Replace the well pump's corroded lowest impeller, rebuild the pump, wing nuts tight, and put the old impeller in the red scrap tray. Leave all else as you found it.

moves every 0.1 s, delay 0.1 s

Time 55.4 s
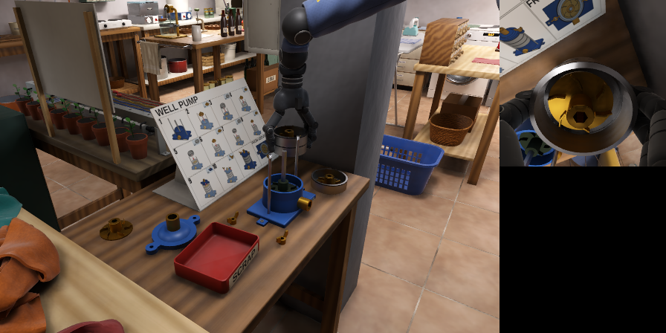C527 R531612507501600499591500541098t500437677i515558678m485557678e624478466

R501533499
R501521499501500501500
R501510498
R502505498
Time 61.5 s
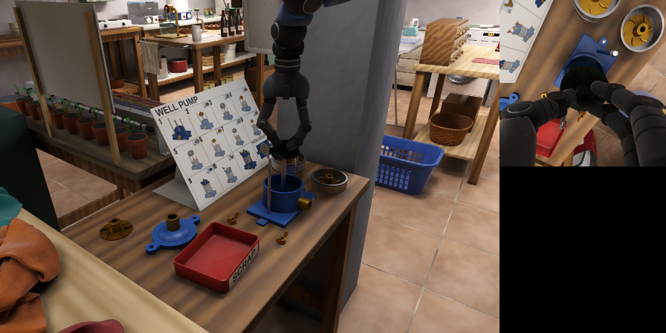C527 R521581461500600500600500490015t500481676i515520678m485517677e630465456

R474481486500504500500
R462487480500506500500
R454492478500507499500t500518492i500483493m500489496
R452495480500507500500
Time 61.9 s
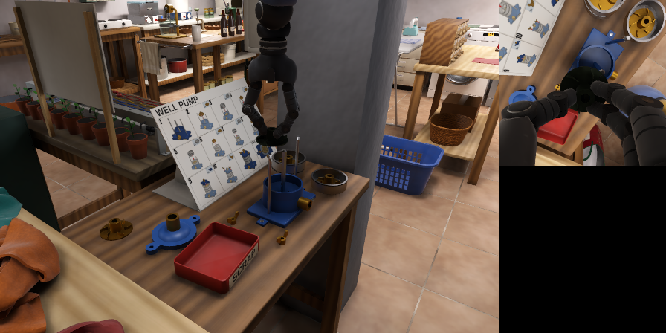C527 R508575454500600500599500484014t500482676i515520678m485516677e614463452

R451498482500507501500
R452500486500508501500
R450501489500508501500
R449502492500507501500
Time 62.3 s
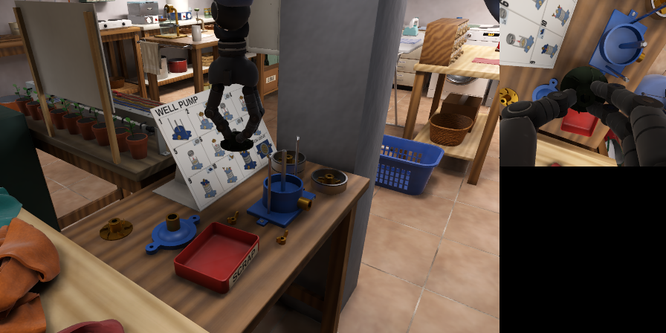C527 R486575448501600500596499472014t500482676i515520678m485516677e592464447

R449503496500507501500
R449504499500508502500
R451505503500508502500
R453506506500507502500
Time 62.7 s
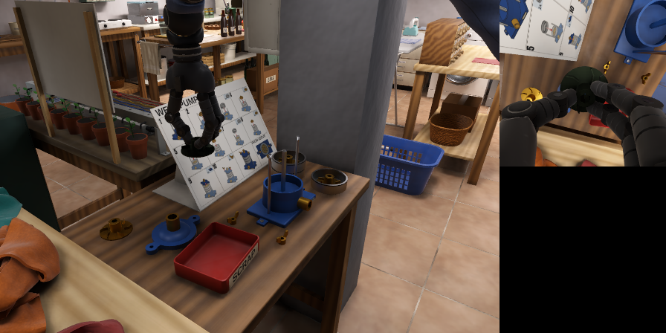C527 R465577446501600500593499463014t500482676i515520678m485516677e576467441

R453507509500507501500
R453507512501507501500
R455508514501507502500
R458508516501506502500e455525477
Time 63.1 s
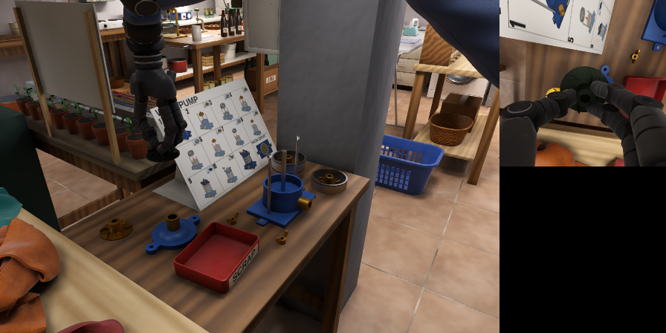C527 R441582450502600500588498452014t500482676i515520678m485516677e550476428

R460509518500506502500e454529477
R461511518501506502500e455533477
R468514517501505502500e461531480
R480515512501503501500
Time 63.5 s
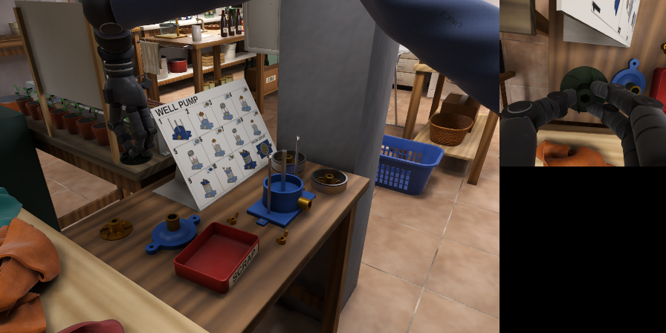C527 R425588457501600499583499445014t500482676i515520678m485516677e535484419

R491518507
R498526503
R501533501
R502536500
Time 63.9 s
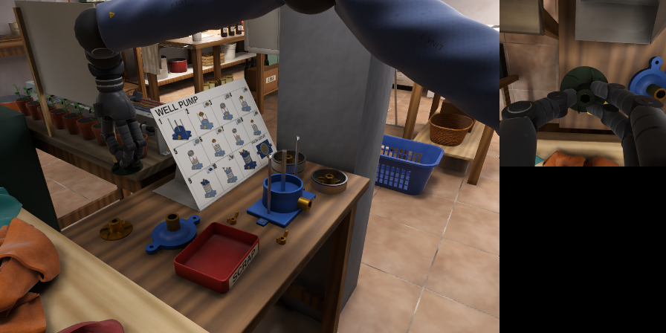C527 R419600461501600500582499442014t500482676i515520678m485516677e528494419

R502536499
R502536499
R502534499
R501529499
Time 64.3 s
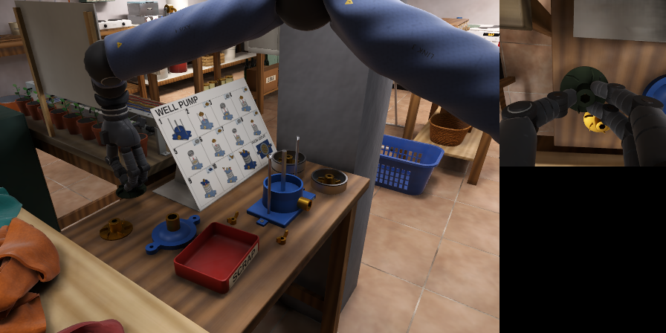C527 R419616461501600500582499442014t500482676i515520678m485516677e527500422

R501521500
R502512500
R502505499
hold
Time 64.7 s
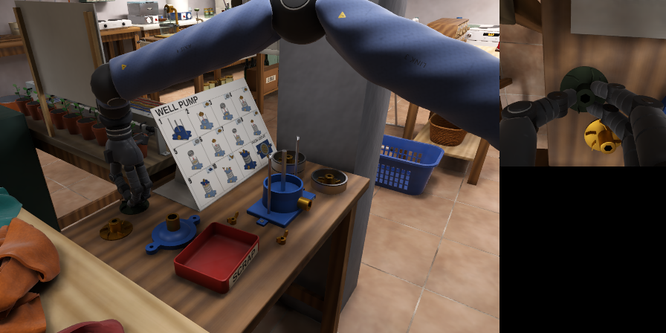C527 R419627461501600500582499442014t500482676i515520678m485516677e526505425

hold
Rt500515493i500486495m500491497
Rt500506498i500494498m500497499
Rt500499500i500501500m500501500
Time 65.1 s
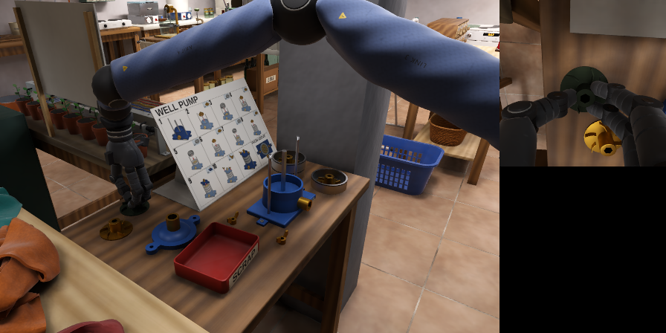C527 R419627461500600500582500442014t500481676i515520678m485516677e526505425

R501495499t500498500i500502500m500502500
R501492499t500497500i500503500m500503500
R502487499t500497500i500503500m500504500
R502479499t500491500i500508499m500510500
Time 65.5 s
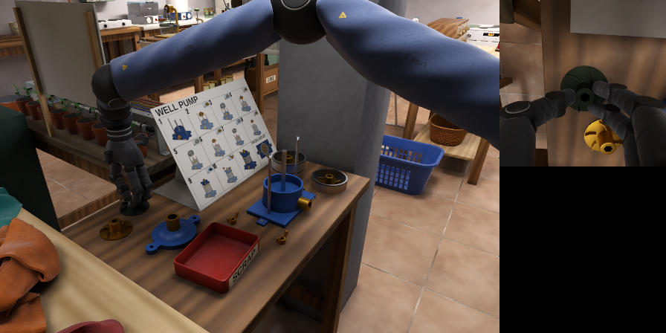C527 R419626461500600500582500442020t500479676i515523678m485519677e526505425

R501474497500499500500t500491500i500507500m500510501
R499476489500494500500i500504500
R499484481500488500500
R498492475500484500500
